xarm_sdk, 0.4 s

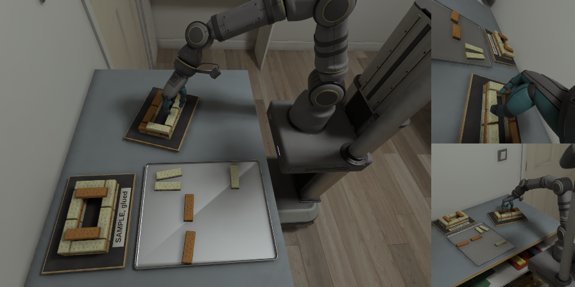R 530 45 96, 1 1 -100, 78 63 2, 18, tips 12 18 104, 13 61 106, 5 36 62. Base. Camera 472 525 631, -9 -54 -83, -100 7 6
arm.set_servo_cartesian([530.1, 45.4, 95.6, 179.0, -0.2, 128.9])
arm.set_gripper_position(194)
arm.move_thumb(12.4, 17.7, 104.4)
arm.move_index(12.5, 61.4, 105.5)
arm.move_middle(4.8, 36.1, 61.7)
base.move(0.0, 0.0, 0.0)

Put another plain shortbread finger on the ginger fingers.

arm.set_servo_cartesian([533.3, 82.2, 93.1, 179.1, -0.1, 149.7])
arm.set_gripper_position(196)
arm.move_thumb(12.5, 17.8, 104.4)
arm.move_index(12.4, 61.1, 105.5)
arm.move_middle(4.7, 36.2, 61.9)
